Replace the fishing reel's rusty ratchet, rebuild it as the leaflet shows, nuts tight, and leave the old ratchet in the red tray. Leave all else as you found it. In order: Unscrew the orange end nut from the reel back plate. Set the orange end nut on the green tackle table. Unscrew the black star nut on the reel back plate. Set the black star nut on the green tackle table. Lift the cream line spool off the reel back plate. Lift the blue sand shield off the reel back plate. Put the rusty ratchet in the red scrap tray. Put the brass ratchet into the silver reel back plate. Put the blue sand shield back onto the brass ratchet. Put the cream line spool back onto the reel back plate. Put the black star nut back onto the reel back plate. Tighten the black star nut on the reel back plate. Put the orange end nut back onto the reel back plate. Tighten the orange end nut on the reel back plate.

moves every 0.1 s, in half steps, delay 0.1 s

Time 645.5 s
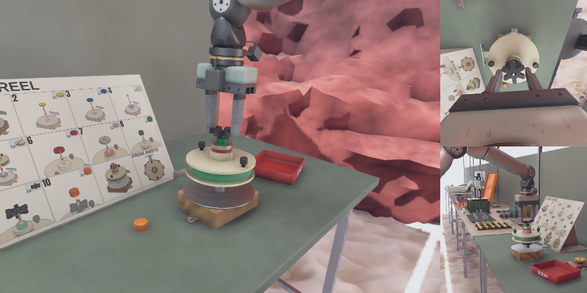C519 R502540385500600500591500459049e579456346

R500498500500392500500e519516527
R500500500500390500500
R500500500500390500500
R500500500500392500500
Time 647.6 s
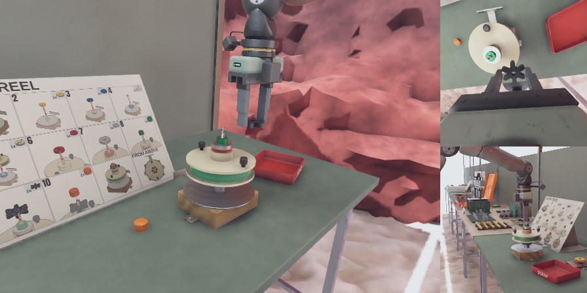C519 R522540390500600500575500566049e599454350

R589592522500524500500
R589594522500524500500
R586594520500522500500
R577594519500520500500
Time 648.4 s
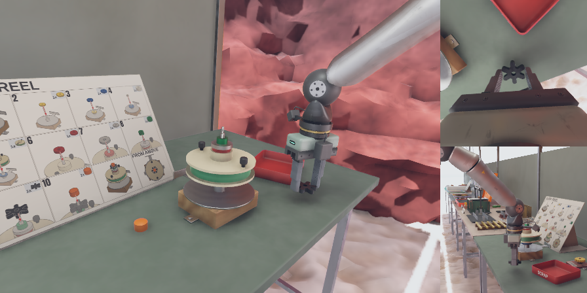C519 R554578398500600500591500541049e610461358

R502522501
R499514502
R500508500
R500502500
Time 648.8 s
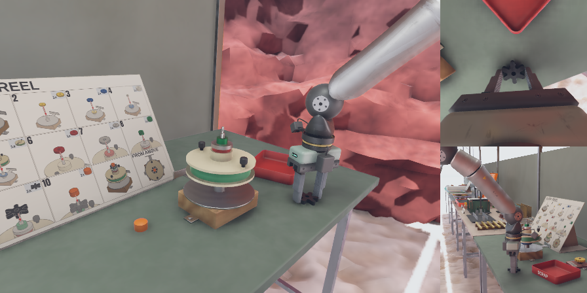C519 R555583398500600500592500540049e609462359

hold
hold
R500502500500500500516
hold
hold
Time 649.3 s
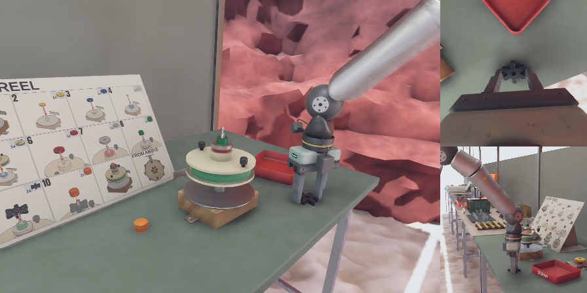C519 R555583398500600500592500540065e609463360

hold
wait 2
R498490499
R498478499
R497460501
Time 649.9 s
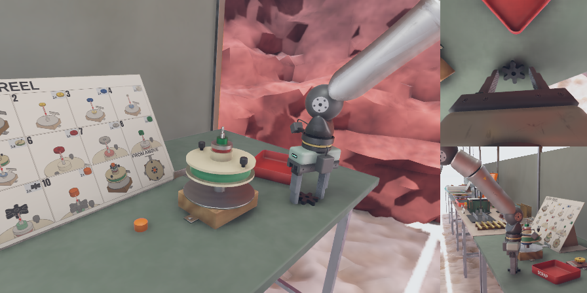C519 R554581398500600500592500540065e610461359

R491444499
R476426493
R459414490500498500494
R439408485
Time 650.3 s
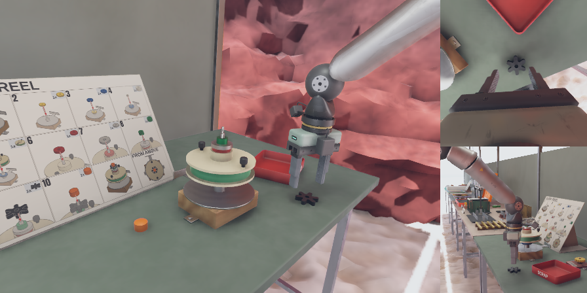C519 R551567397500600500592500540065e610455352

R424408484
R414408480
R413408479
R411418478498498499500
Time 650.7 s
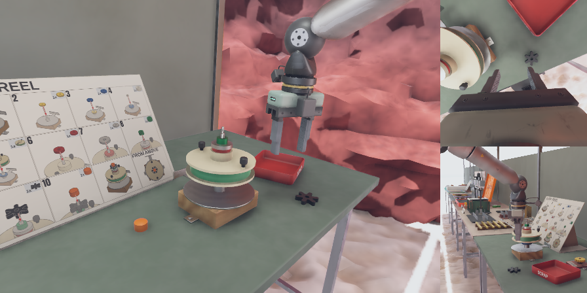C519 R534546393500600500591500541059e602451347

R413432479
R413452479
R417472480
R427494483
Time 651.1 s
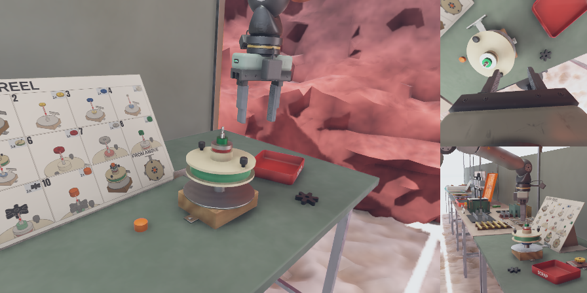C519 R514533388500600499591500542059e590454347

R439512485502498501500
R458532492
R477550496500500500500
R489562498
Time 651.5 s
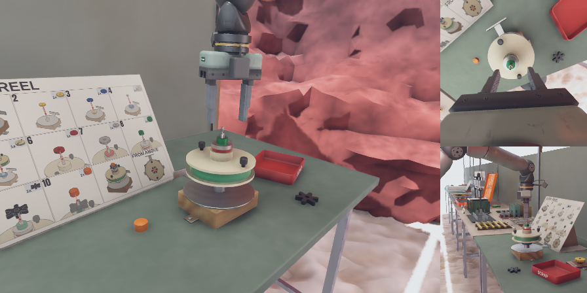C519 R502537386500600500591500542059e582459350

R498568499
R502556501e498518520
R500542500
R500526500
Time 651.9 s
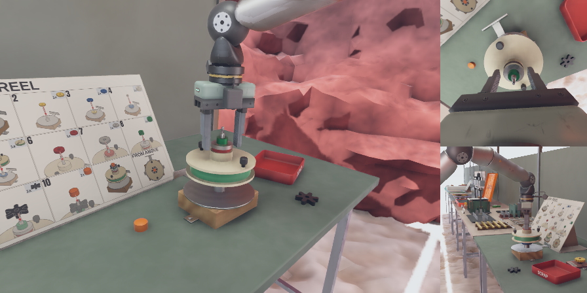C519 R502550386500600500591500542059e581463354

R501514498
hold
hold
hold
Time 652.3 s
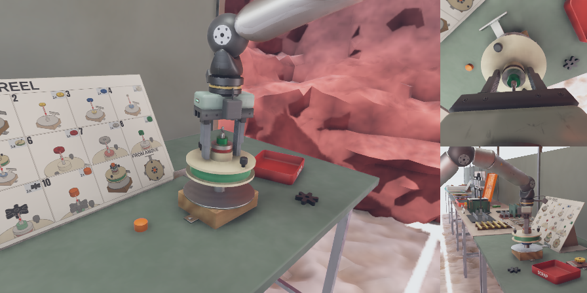C519 R502553385500600500591500542059e581463354

R500500500500500500460
R500500500500500500460
R500500500500500500460
R500500500500500500490
R500494500500500500490
R500484500500500500490
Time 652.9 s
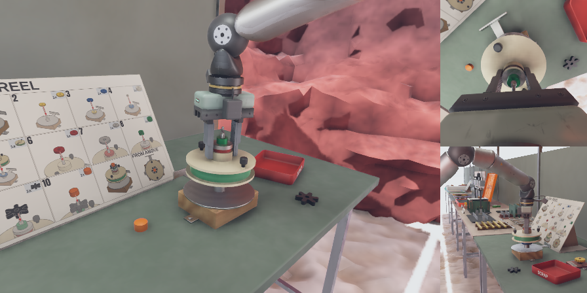C519 R502553385500600500591500542045e581463354

R499460502
R500436500
R500418500
R500410500
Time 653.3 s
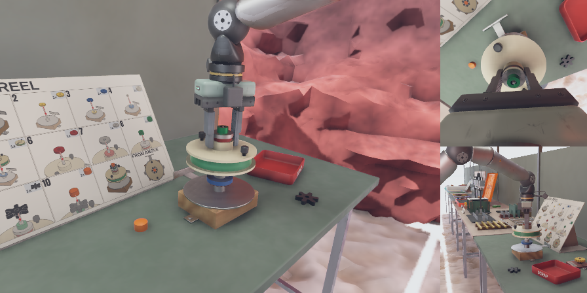C519 R502543385500600500591500542045e582459351

R500414500
R498422499
R497442489500498500500
R492464474500494500500
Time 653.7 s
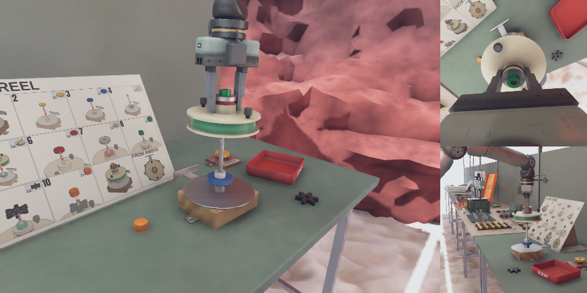C519 R502525385500600500591500542045e583455347

R483484453500490500500
R476498430500486500500
R471512414500482500500
R466530406500480500500
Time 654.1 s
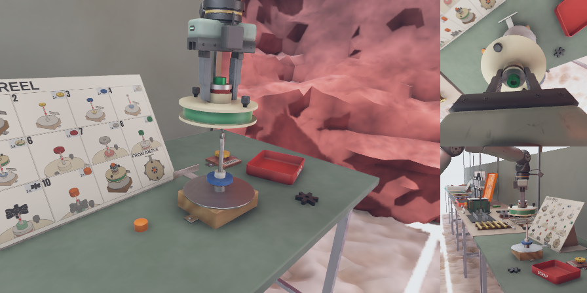C519 R498523373500600500586500550045e582452342

R466542404500480500500
R467548402500480500500e477504491
R470550408500480500500
R473552419500482500500
